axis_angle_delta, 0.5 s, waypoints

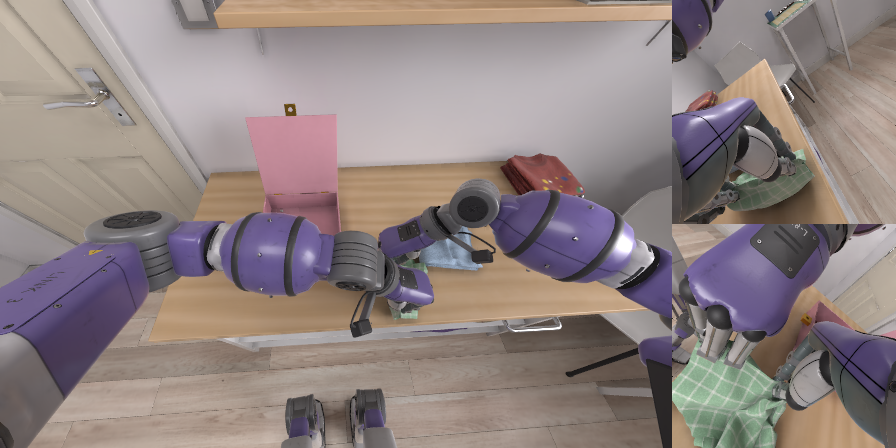R 368 -156 829, 3 -4 -100, 3 100 -4, 0, tips 17 38 123, 22 49 125, 4 44 124, -13 47 122. L 269 -155 832, -2 -5 -100, 2 100 -5, 0, tips 15 -37 125, 21 -49 125, 4 -47 126, -13 -47 122. Base. Head -5 55. Camera 156 -6 1309, 57 -5 -82, -9 -100 0

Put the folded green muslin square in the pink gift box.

right position: 0.1 8.6 -5.4; rotation: -0.97 0.25 -0.03 7.3; thumb: 0.4 3.7 -2.2; index: -0.5 -2.6 -1.5; middle: 0.2 -1.0 -0.7; ring: 0.0 0.1 0.0
left position: 0.0 8.8 -5.6; rotation: -0.99 -0.16 -0.01 7.0; thumb: 0.7 -4.5 -2.7; index: -0.3 2.5 -1.4; middle: 0.2 1.2 -0.7; ring: 0.0 -0.1 0.0
base: 0.0 0.0 0.0
